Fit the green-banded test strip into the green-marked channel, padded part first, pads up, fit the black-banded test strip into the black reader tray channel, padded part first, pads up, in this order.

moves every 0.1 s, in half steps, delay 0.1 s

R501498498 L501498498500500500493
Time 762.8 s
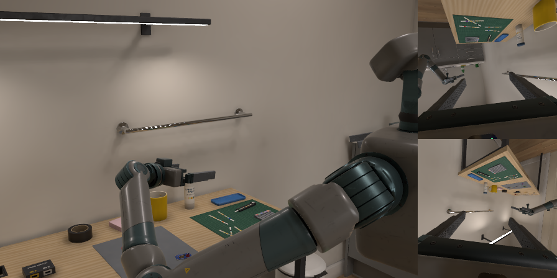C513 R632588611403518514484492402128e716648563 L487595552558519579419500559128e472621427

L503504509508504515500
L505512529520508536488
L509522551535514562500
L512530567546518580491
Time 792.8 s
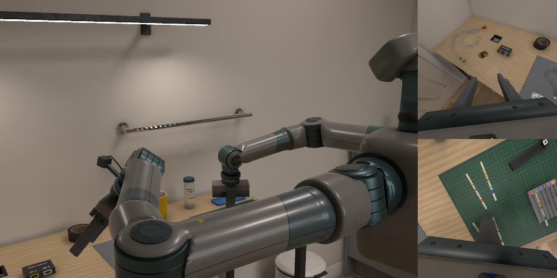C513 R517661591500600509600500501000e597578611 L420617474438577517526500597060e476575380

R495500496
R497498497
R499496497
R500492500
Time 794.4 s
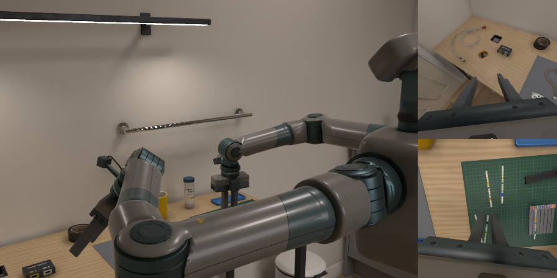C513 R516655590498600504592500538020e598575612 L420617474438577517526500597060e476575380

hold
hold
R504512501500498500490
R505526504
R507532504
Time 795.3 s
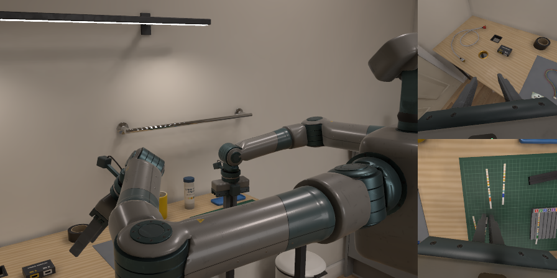C513 R517660591499600504592500540009e598578612 L420617474438577517526500597060e476575380

hold
hold
R502502501501500503497
hold
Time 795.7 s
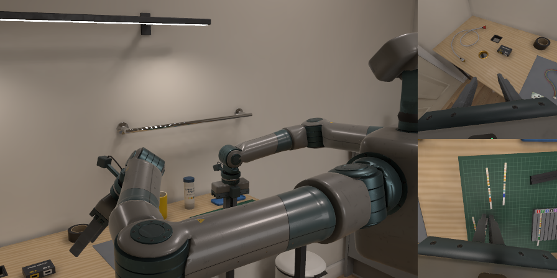C513 R516661591498600504592500540009e598579612 L420617474438577517526500597060e476575380

hold
R504502501500500500500
hold
hold
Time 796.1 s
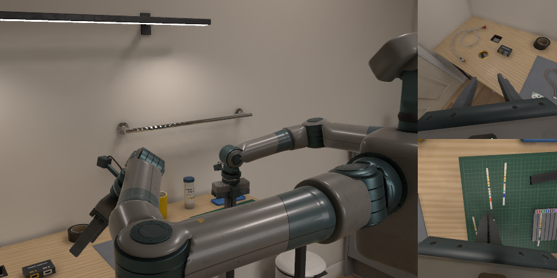C513 R516661591498600504592500540003e599579612 L420617474438577517526500597060e476575380

hold
R504500501
R504498501
R504496501
R502494501
R500494500500498500500
R499494497500496500507
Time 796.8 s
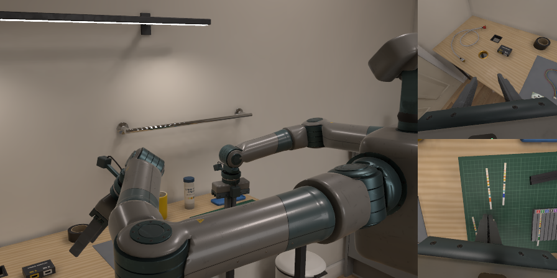C513 R517661591498600504592500540002e599579612 L420617475438577517526500597060e476575380

hold
hold
hold
hold
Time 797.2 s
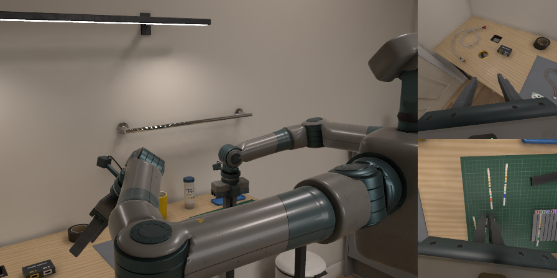C513 R516661591498600504591500541009e598579612 L420617474438577517526500597060e476575380

R502500501
R502502501
R502504501
R504506499
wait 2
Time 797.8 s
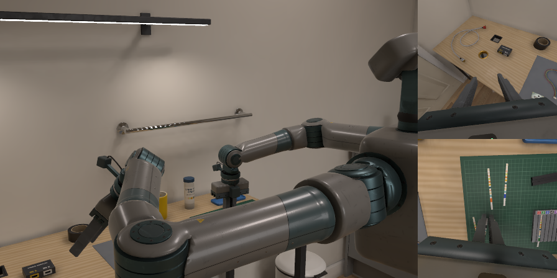C513 R516661591498600504591500541009e598579612 L420617474438577517526500597060e476575380

hold
R503502499500500500503
R503502499500500500503
R504502499500500500496
hold
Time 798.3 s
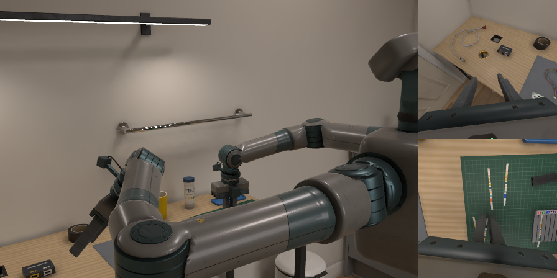C513 R516661591498600504591500541012e598579612 L420617474438577517526500597060e476575380

hold
hold
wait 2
R502500501513500506500e498486499
R502498501525500512500
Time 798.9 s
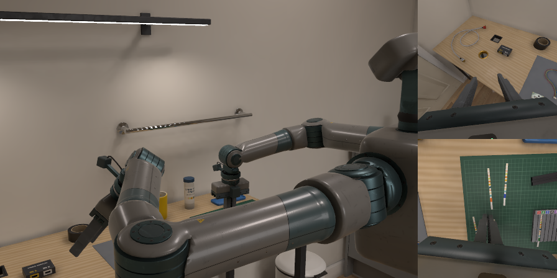C513 R516661591498600504591500541005e598579612 L420617474438577517526500597060e476575380

R503498499537500516500
R505496497541500517500
R505496497542500520500
R503496499542500520500
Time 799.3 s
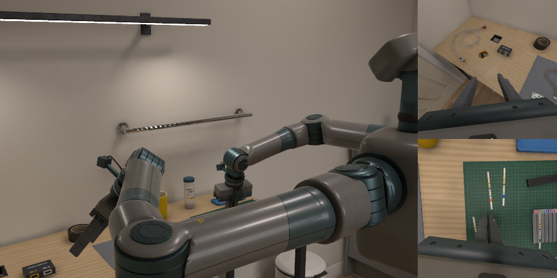C513 R516661591491597521591500541005e598576612 L420617474438577517526500597060e476575380

R503496497542500520500
R503498497542500520500
R503498497542500520500
R503498497541500517500e460508473
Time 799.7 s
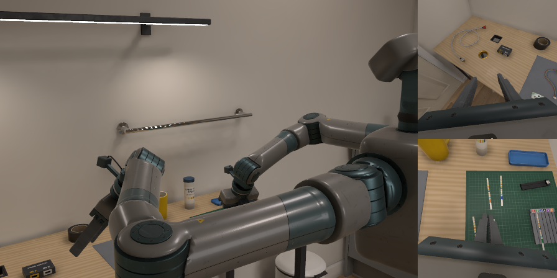C513 R516660591481588543591500541005e595575610 L420617474438577517526500597060e476575380

R501498496527500513500
R503500499515500507500
R502500501
hold
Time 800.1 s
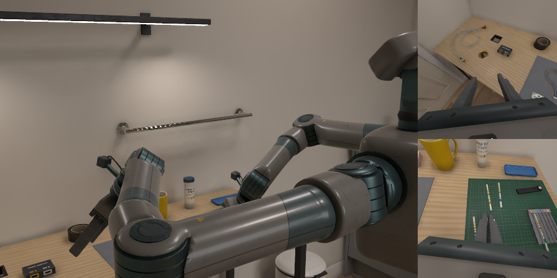C513 R516660590474577558591500541005e590575607 L420617474438577517526500597060e476575380

hold
R503500499500500500500
hold
hold
R502500501500500500497
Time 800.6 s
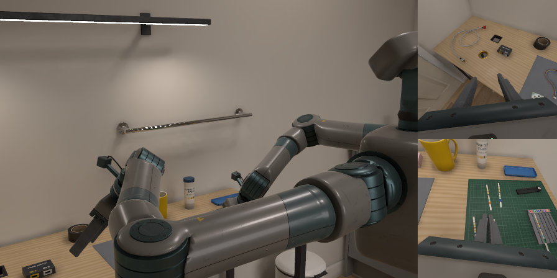C513 R516660590474577558591500541005e590575607 L420617474438577517526500597060e476575380

hold
hold
R502500501498500499506
hold
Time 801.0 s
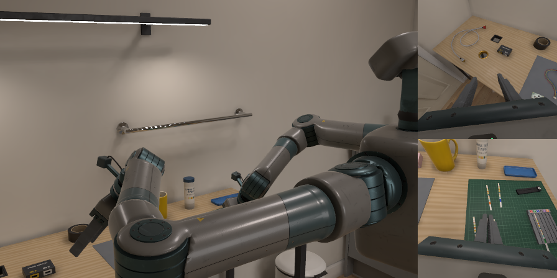C513 R516660590474577559591500541004e590575607 L420617474438577517526500597060e476575380

hold
hold
R504500499500500500500
hold
hold
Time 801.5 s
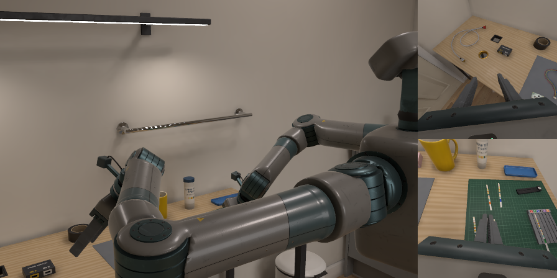C513 R516660590474577558591500541005e590575607 L420617474438577517526500597060e476575380

hold
R503476497
R504452493
R509426486e502452501
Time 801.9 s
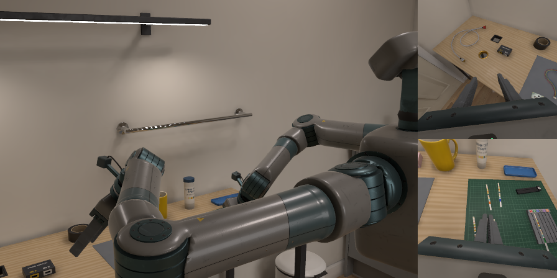C513 R517658590474577558591500541005e590574607 L420617474438577517526500597060e476575380

R513416479e499442497
R515404471e497438495
R515414473e496446492
R512444481
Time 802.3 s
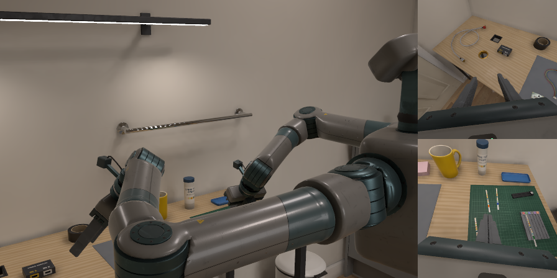C513 R518647587473577558591500541001e590567607 L420617474438577517526500597060e476575380

R507474490
hold
hold
hold
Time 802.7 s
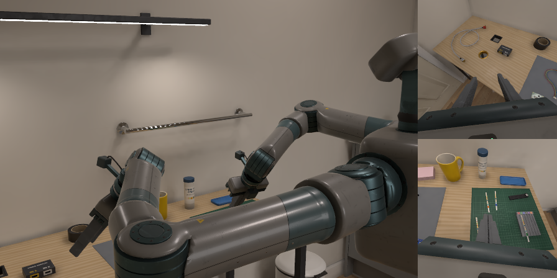C513 R519640585474577558591500541001e590562606 L420617474438577517526500597060e476575380

R501512504485500493508
R501528511469502486500
R498544518450502478500
R498550520440504477500
